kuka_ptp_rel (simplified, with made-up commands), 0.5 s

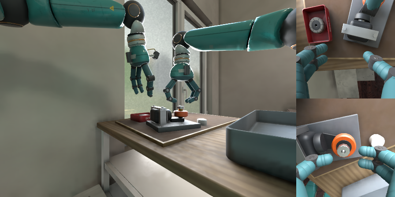R joints 126 41 -64 68 90 -104 126, 616 -54 95, 0 0 -100, 34 -94 0, 41, tips 0 -30 130, 12 28 131, -12 28 131. L joints 139 62 -80 102 -84 84 -72, 574 85 141, 29 -9 -95, -77 -61 -17, 64, tips 0 41 146, 12 -40 146, -12 -41 147. Torso joints 254. Base. Head 8 0. Camera 173 13 114, 99 14 0, 14 -99 0

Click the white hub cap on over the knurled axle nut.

R: PTP_REL {A1 -3.10, A2 7.90, A3 0.65, A4 1.47, A5 -0.65, A6 0.47, A7 -52.31}
R: GRIP(45.4)
L: PTP_REL {A1 -0.39, A2 0.02, A3 -0.15, A4 0.12, A5 -0.20, A6 -0.34, A7 0.03}
L: GRIP(64.3)
SET_torso({t1 2.8})
